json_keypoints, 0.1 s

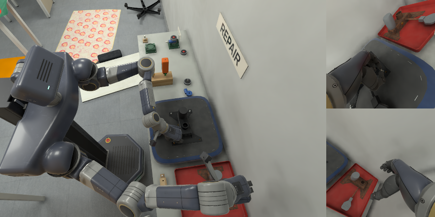R 677 -319 360, 0 1 -100, 98 21 0, 88, tips 15 -5 124, 20 98 126, 4 98 125, -13 99 122, -28 99 105. L 515 -55 85, 5 -1 -100, -97 23 -5, 1, tips 18 -34 106, 19 -56 108, 6 -44 70, -10 -41 62, -22 -40 56. Base. Camera 460 -374 1039, 0 49 -87, 100 -3 -2
{"right": {"points": [677.9, -319.7, 480.2, 624.5, -330.2, 360.4, 730.3, -307.6, 360.1], "thumb": [15.4, -5.1, 124.2], "index": [20.5, 97.8, 125.5], "middle": [3.7, 98.5, 125.1], "ring": [-12.8, 98.9, 121.7], "little": [-27.8, 98.9, 105.2]}, "left": {"points": [509.4, -52.8, 205.0, 505.3, -52.1, 84.6, 525.5, -56.9, 85.7], "thumb": [17.6, -34.2, 106.0], "index": [18.7, -56.3, 108.0], "middle": [6.5, -43.7, 69.6], "ring": [-10.1, -40.9, 61.6], "little": [-21.5, -39.6, 55.8]}, "base": [0.0, 0.0, 0.000]}

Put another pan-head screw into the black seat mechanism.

{"right": {"points": [677.8, -319.5, 480.2, 624.4, -330.2, 360.4, 730.3, -307.5, 360.1], "thumb": [15.3, -5.1, 124.2], "middle": [3.7, 98.4, 126.0], "ring": [-12.7, 99.1, 121.7], "little": [-27.9, 98.7, 106.2]}, "left": {"points": [509.2, -53.3, 203.2, 505.5, -52.7, 82.9, 524.9, -57.3, 83.9], "thumb": [18.1, -35.9, 105.6], "index": [19.0, -54.4, 107.0], "middle": [6.4, -43.7, 70.2], "ring": [-10.2, -41.1, 61.5], "little": [-20.9, -39.5, 56.4]}}
